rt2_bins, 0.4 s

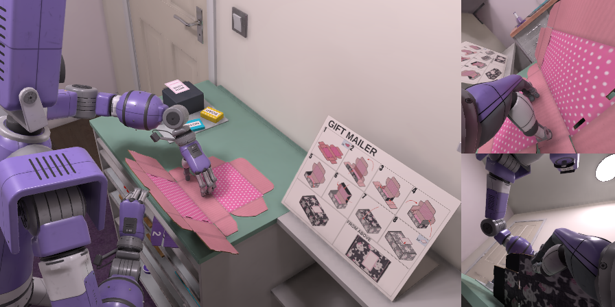R 305 20 910, 63 75 -21, 14 16 98, 0, tips 15 41 124, 21 51 126, 4 49 125, -12 51 122. L 509 50 817, 1 -1 -100, -8 100 -1, 73, tips 15 -3 125, 21 -91 125, 4 -91 126, -12 -91 122. Base. Camera -14 -875 1817, 45 63 -64, 82 -57 1

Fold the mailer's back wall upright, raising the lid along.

0 99 121 97 128 128 128 254 129 129 128 128 128 128 128 128 128 128 128 128 128 124 148 128 128 128 58 129 126 128 128 129 128 128 128 128 128 128 128 128 128 128
